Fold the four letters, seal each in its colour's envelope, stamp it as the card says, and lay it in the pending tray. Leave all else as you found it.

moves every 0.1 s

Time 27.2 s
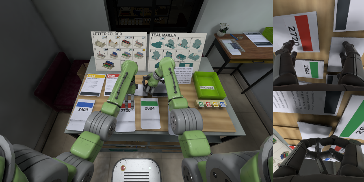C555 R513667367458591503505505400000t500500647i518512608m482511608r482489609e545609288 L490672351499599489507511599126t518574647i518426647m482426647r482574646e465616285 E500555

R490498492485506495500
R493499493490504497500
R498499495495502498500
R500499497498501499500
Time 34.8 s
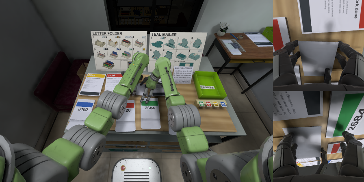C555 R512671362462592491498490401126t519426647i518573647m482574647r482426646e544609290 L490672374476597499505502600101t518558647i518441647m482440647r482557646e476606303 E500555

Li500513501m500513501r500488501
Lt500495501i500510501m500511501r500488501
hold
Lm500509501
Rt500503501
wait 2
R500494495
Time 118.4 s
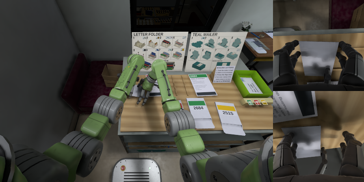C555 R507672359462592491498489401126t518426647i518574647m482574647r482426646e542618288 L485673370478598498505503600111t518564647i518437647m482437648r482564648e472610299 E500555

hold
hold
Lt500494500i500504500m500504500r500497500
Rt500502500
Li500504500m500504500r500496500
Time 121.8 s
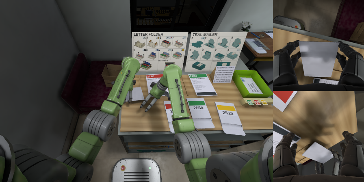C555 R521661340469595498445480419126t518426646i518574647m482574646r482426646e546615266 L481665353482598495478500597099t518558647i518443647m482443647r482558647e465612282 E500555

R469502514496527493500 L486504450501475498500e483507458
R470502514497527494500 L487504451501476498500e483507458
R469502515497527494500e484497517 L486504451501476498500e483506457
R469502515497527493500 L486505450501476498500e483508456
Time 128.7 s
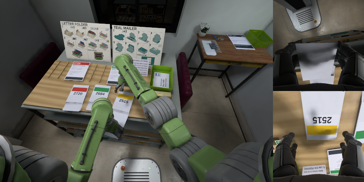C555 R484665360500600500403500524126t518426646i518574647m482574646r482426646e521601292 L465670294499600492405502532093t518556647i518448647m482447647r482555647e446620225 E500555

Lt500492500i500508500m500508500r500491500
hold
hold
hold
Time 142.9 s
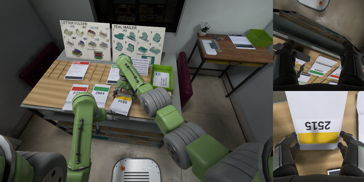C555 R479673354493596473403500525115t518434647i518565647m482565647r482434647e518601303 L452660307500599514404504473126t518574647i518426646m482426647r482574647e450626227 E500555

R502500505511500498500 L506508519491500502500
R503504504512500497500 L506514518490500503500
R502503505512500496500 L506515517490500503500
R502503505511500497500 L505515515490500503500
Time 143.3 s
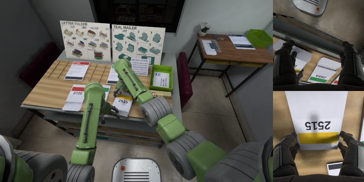C555 R480675357498600491403500525115t518434647i518565647m482565647r482434647e519608296 L455666315496600497404495473126t518574647i518426646m482426647r482574647e450624241 E500555

R502503504510500498500 L504513514491500502500
R502503503507500498500 L504511511494500502500e503493522
R501503501504500499500e500508496 L504509509497500501500e502495514
L503508507
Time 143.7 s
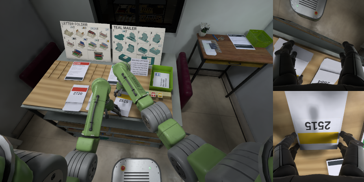C555 R480676359500600500403500526115t518433647i518565647m482565647r482434647e519612293 L456671320494599489404491474126t518574647i518426646m482426647r482574647e451622251 E500555

R501501498501500500500 L502508505
L501505502
L501504500
L500504499
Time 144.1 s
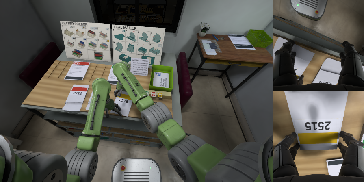C555 R480676360500600501403500526115t518433647i518565647m482565647r482434647e519613293 L456672322495599490404492474126t518574647i518426646m482424646r482574647e452623252 E500555

L500502499m500503501
L499498496
Rt501508502i499484503m499483503r499519503 L499493493m500504502
L498487488m500502501
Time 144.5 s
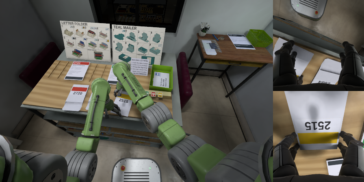C555 R480676359500600500403500525115t518433647i518565647m482565647r482434647e519613292 L456671320494599490404492474126t518575647i518426646m482426647r482574647e451622251 E500555

L497485484
L497489488m500499500
hold
hold
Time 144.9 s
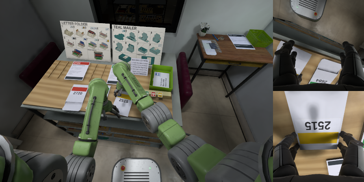C555 R480676359500600500403500526115t519433647i518565647m482565647r482434647e519613293 L455667316494599490404491473126t518575647i518426646m482426647r482574647e451619247 E500555

L501500499
hold
L500500500
L498498505500501497500
R501500499 L495495511501503493500
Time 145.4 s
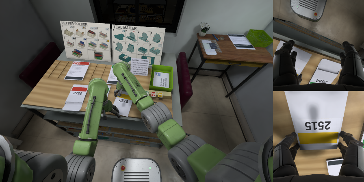C555 R480676359500600500403500525115t519433647i518565647m482565647r482434647e519613292 L454667317495599489404493474126t518575647i518426646m482426647r482574647e451619248 E500555

R501495499500500502500 L490491521503505488500
R502487499501500506500 L486489530503506482500
R502477499503500511500 L483485537504507478500
R504472498504500515500 L485483537505507476500
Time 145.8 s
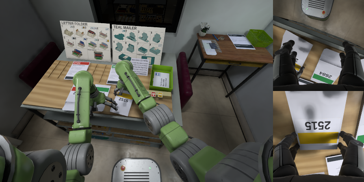C555 R480671359492600502404491525115t519433647i518565647m482565647r482434647e523614290 L450663329518598492403517482126t518575647i518426646m482426647r482574647e448617258 E500555

R508473498504498520500 L497485526505506474500
R511478499503497524500 L512487514505503473500
R513483499503496526500 L522488505504501473500
R514486499503496526500e517508493 L526488502504500473500e494504502
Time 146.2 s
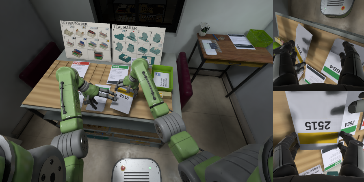C555 R482663359465593506409464522115t519433647i518565647m482565647r482434647e534619283 L452658336549587496413549489126t518575647i518426646m482426647r482574647e443613266 E500555

R514488499503496526500e525514490 L528489501504500472500e497504501
R513488499503496527500e514509495 L528491501504501472500e496508501
R512489499503496527500e521514493 L527491501503501472500e498505501
R512488500503496527500e511508497 L527490501503500472500e498510502
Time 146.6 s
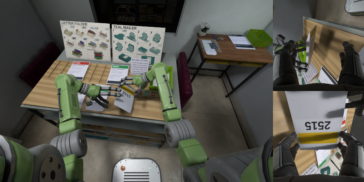C555 R487656359429570507431429513115t519433647i518565647m482565647r482434647e543623279 L465652338582557499443582494126t518575647i518426646m482426647r482574647e441615266 E500555

R513489499503496527500 L527491501503500472500
R512488499503496527500 L528491501503500473500
R512489499503496526500 L527491501503500474500
R511488500504496526500 L525492501503500475500
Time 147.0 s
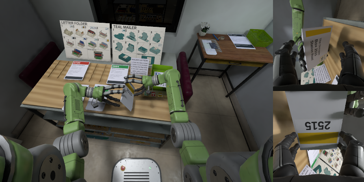C555 R491650359408539505461408506115t519433647i518565647m482565647r482434647e549626279 L477647339598522500478598497126t518575647i518426646m482426647r482574647e441620267 E500555

R511490500504496526500 L520494500502500480500
R510490500503496525500t499508501i500485502r500520503 L513496500501500487500
R508491500502497520500 L507497499501500493500
R505493499502498513500
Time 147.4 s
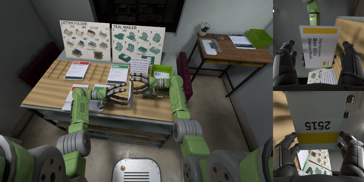C555 R495645359400506501494400501115t518433647i518565647m482565647r482434647e552627283 L483644339600501500499600500126t518575647i518426646m482426647r482574647e442622268 E500555

R502496498501499506500
hold
R500499499500500501500
hold
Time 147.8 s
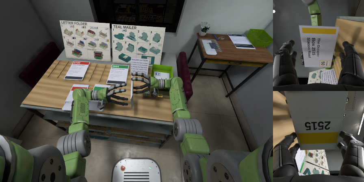C555 R496644360400500500500400500115t518433647i518565647m482565647r482434647e552627284 L483644339600500500500600500126t518575647i518426646m482426647r482574647e442623268 E500555

hold
hold
hold
R500499498 L500499499
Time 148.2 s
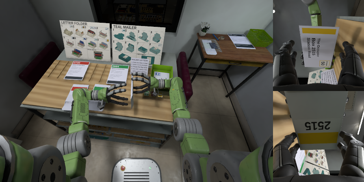C555 R495644360400500500500400500115t518433647i518565647m482565647r482434647e552627284 L483644339600500500500600500126t518575647i518426646m482426647r482574647e442623268 E500555

R499499498
R499500498
hold
L500499499
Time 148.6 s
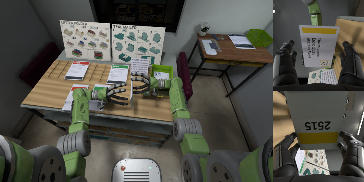C555 R495644359400500500500400500115t518433647i518565647m482565647r482434647e552628284 L483644339600500500500600500126t518575647i518426646m482426647r482574647e442623268 E500555

R500499499
L501499498t500497500i500502500m500503500r500497500
L506499498t500496501i500506502m500506502r500495502
L512499499501500500500t500498500i500502500m500502500r500499500
L516499499t500498500i500504501m500503501r500496501
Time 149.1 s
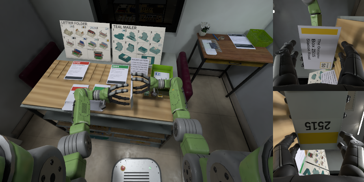C555 R495644359400500500500400500115t518433647i518565647m482565647r482434647e552628284 L485644339600500500500600500125t518571647i518430647m482430648r482571648e443623267 E500555

L517499499501500500500t500495501i500509502m500508502r500491502
L515499498t500499500i500501500m500501500r500499500
L511499498t500502499i500496499m500497498r500504498
L506499499r500505498
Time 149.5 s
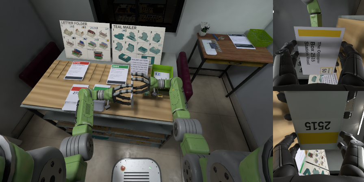C555 R495644359400500500500400500115t518433647i518565647m482565647r482434647e552627284 L491644339600500500500600501121t518570647i518432648m482432648r482569648e445624266 E500555

hold
hold
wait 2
Lt500496500i500502499m500503500r500497500
Lt500494500i500504499m500505500r500494500
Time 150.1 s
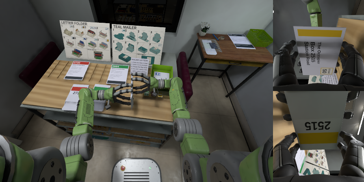C555 R495644359400500500500400500115t518433647i518565647m482565647r482434647e552628284 L492644339600500500500600501123t518569647i518430647m482431647r482570646e445624266 E500555

Li500504500m500505500
Lt500501500i500505500m500505500r500495500
Li500506500m500501500r500501500
hold
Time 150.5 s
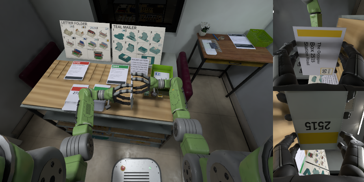C555 R495644359400500500500400500115t518433647i518565647m482565647r482434647e552628284 L492644339600500500500600501118t518570646i518435646m482434646r482569646e445624266 E500555

Lt500494502i500507502m500508502r500490503
Lt500487503i500515504m500518503r500479504
Lt500482503i500523504m500525503r500472504
Li500524503r500474503
Li500524503
Li500525503
Lm500525503
Rt500506501i500489502m500488502r500515503
Rt500502501i500496501m500496501r500505501
R501499499t500499500i500501500m500501500r500499500
R502499499t500499500i500501500m500501500r500499500
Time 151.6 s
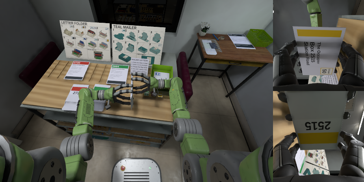C555 R495644359400500500500400500117t518433647i518566647m482566647r482433646e552627284 L492644339600500500500600501114t518566647i518436647m482436647r482566647e445624266 E500555

R502499499t500498500i500502500m500502500r500498500
R504500499t500497500i500502500m500502500r500498500
R508500499t500495500i500505500m500505500r500495500
R515499498t500497500r500496500
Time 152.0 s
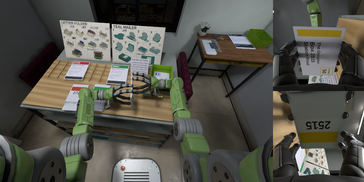C555 R497644359400500500500400500124t518429647i518569646m482570646r482430646e553627284 L492644339600500500500600501114t518566647i518436647m482436647r482566647e445624266 E500555

R518499498
R513499499
hold
hold
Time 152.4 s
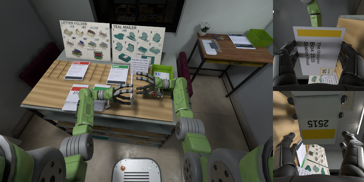C555 R502644359400500500500400500126t518427647i518572646m482572646r482427646e555627284 L492644339600500500500600501114t518566647i518436647m482436647r482566647e445624266 E500555

hold
Li500524503
hold
R502499498501499498500t500506500i500494500m500494500r500507500 L500500499502502501500
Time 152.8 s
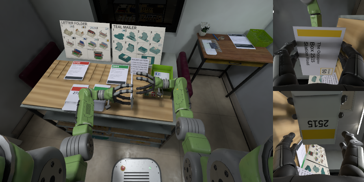C555 R502644359400500500500400500126t518428647i518572646m482572646r482427646e555627284 L492644339600500500500600501114t518566647i518436647m482436647r482566647e445624266 E500555

R505499497504498496500t500512500i500488500m500488500r500512500 L499502499504504503500
R510499496508496492500t500512500i500488500m500488500r500512500 L497505500507507507500
R515500494512495488500t500509500i500488500m500488500r500512500 L495507501510510511500
R519500492515493485500t500506500i500488500m500488500r500512500 L494509501513514514500
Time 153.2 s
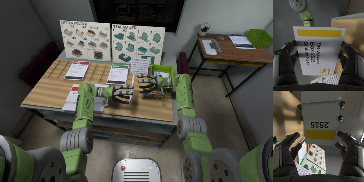C555 R507645357401513496487402487099t518442647i518557647m482557647r482443646e556626285 L490647339599512489489599513114t518566647i518436647m482436647r482566647e444622271 E500555

R522501490517491483500t500504500i500488500m500488500r500512500 L493511500515516516500
R524500490519491481500t500505500i500488500m500488500r500512500 L493511501516516517500
R523500490519491481500t500507500i500488500m500488500r500512500 L493511501516516517500
R523500489519490480500t500508500i500488500m500488500r500512500 L493511500516517518500
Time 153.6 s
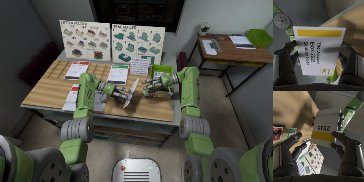C555 R517646353409541491466415459077t518449647i518542647m482542647r482457646e558623284 L487653339588539473473588539114t518566647i518436647m482436647r482566647e443618280 E500555

R523499489519490480500t500509500i500488500m500488500r500512500 L493510499516517518500
R521500489519491481500t500509500i500488500m500488500r500512500 L493510498516516517500e507488508
R519501489519491481500t500509500i500488500m500488500r500512500e497503490 L492509496516516517500e508486503
R514502489519490480500t500510500i500488500m500488500r500512500 L490509492516517517500e509488496
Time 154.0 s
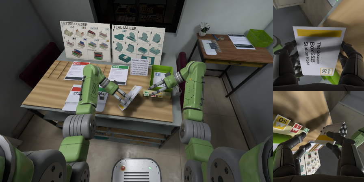C555 R525648350423564494454438436055t518459647i518530647m482530647r482470647e557624279 L484658339570562466466571561114t518566647i518436647m482436647r482566647e446614283 E500555

R507504489519491480500t500512500i500489500m500489500r500511500 L489508488516517517500e510492489
R500504489519491481500t500512500i500495500m500495500r500505500e488508482 L488507486516516517500e509496483
R494506488518490481500t500513500i500496500m500496500r500505500 L486507483516516517500e508500476
R489506488519490481500t500504499r500502499 L485506480516517517500
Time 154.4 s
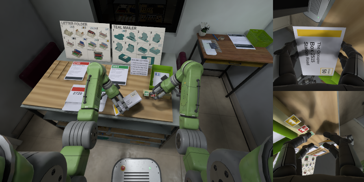C555 R526650346447584507452477416029t518475647i518520647m482521647r482480647e553627272 L477662333541586471470543585114t518566647i518436647m482436647r482566647e450612275 E500555

R486508488519491481500t500503499i500491498m500491498r500509498 L485506479515517517500
R484508488519491481500t500503500i500499500m500499500r500501500 L485505480515517518500
R485508488519491481500 L485506480515516518500
R485508488519491481500t500504500 L486506481514516516500
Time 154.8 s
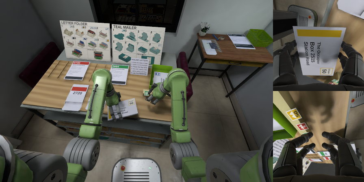C555 R521654342466591524460509409023t518478647i518517646m482517646r482483646e547637262 L471665326515597483483519597114t518566647i518436647m482436647r482566647e452619261 E500555

R485508488519492481500t500502499i500498499m500498499r500502499e495511484 L487506482513515514500e499508464
R485509488519492481500t500502500i500501500m500501500r500499500 L489505486511512512500
R486510488520491481500 L491503490508508509500
R488509489519491481500 L495501494505505505500
